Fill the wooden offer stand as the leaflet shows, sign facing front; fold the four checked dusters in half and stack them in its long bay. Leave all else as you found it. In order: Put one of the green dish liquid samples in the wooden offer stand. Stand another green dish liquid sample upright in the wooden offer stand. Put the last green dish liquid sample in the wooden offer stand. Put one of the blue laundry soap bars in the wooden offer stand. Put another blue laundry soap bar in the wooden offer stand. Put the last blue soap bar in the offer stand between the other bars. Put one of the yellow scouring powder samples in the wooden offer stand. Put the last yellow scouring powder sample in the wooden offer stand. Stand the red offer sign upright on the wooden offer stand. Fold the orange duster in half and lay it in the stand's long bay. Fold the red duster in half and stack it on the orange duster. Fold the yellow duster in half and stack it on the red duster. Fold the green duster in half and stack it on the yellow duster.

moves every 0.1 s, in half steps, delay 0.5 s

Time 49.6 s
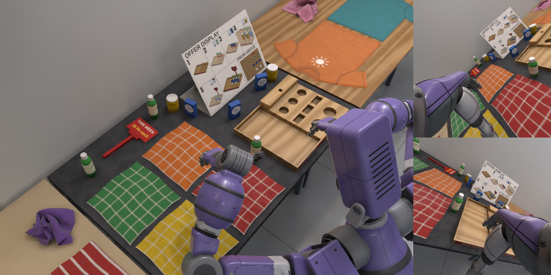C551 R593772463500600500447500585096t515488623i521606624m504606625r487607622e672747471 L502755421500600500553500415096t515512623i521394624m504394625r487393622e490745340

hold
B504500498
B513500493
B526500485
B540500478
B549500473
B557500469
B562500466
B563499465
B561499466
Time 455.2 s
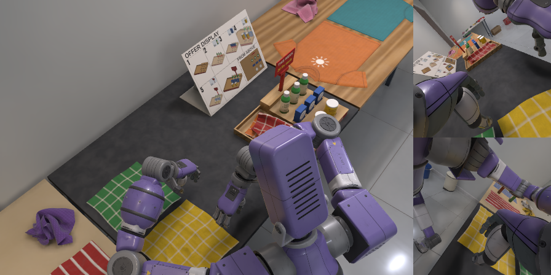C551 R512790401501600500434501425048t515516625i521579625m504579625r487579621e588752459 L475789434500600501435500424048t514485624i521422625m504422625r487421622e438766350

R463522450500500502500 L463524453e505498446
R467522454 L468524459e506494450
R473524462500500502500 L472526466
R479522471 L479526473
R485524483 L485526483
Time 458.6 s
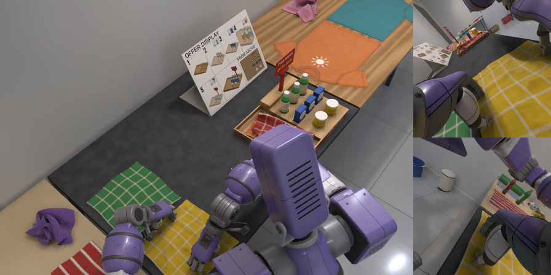C551 R491812373499600499434498425048t514515624i521578625m504578625r487578621e556759447 L454812407501600501435501424048t515485624i521422625m504422625r487422622e439767317

Rt501503500i499500500m499500500r500499500 L500506500t502480497i500507498m500503499
Rt502512499i500497500m500498500r500498500 Lt502472494i500511497m500505498
Rt501504500i500499500m500498500r501500500 Lt502474494r500502500
Rt501508499i500498500m500499500r500498500 Lt501483495i500508498m500506499r500504500
Rt502517497i500494499m500497499r500497500 Lt500495500i500504500m500505500r500505500
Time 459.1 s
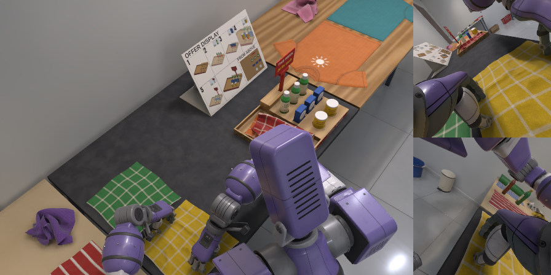C551 R491812373498600498434498425040t514516625i521571625m504572625r487570621e557759448 L454812407501600501435501424041t515485624i521430626m504429625r487429622e439767317

Rt501508499i500498500m500499500r500498500 Lt499504503i500500501m500503501r500505500
Rt502516498i500495499m500497500r500497500 Lt499507503m500502501r500504500
R498504500t502521495i500491498m500494499r500497500 Li500499501r500504500
Lt500505502r500504500
Rt501512497m500495499r500496500 Lt500505501i500498501
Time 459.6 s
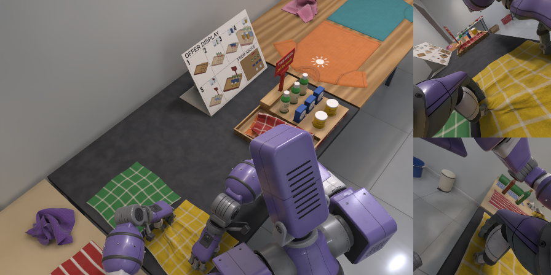C551 R491812373498600498434498425036t514517625i521568625m504569625r488567621e557759448 L454813407501600501435502424005t517458619i521442622m504434623r487435622e439767317

Rt499486504i500511502m500506501r500506500 Lt500504502
Rm500507502 Lt500504501
Ri500511502 Li500499501
Rt499490502 Lt500504501
Rt499490502
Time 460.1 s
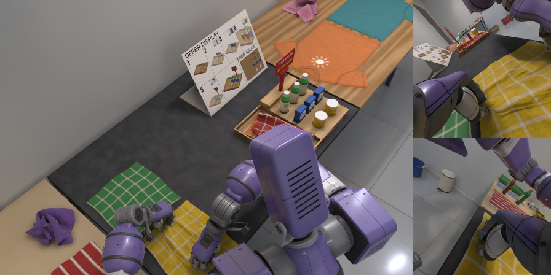C551 R491813373498600498434497424006t516539620i521557623m504563624r487562621e557760448 L454813407502600501435502424010t516464622i521442624m504436624r487442622e439767317

R500500500t499489502 L500500500500500500500r500501500
Rt499489502
Rt500490502
Rt500492501
hold
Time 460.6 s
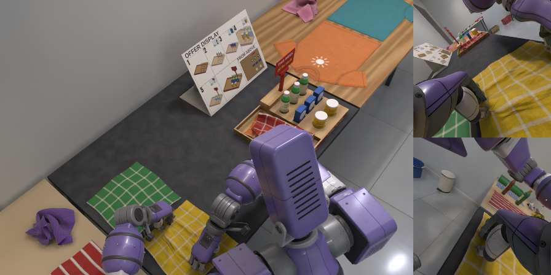C551 R491813372498600497434497425021t515531623i521568625m504568625r487568621e557760448 L454813407501600501435502424013t515467623i521441625m504437625r488443622e439767317

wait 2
R502500502 L500498500
R502498502 L500494502
R500496502t500497501 L500492502
L500496500500502500500t500505500i500492500m500494500r500493499
Rt500504500 Li500491500r500487500
Rt500506499 Li500493500m500495501
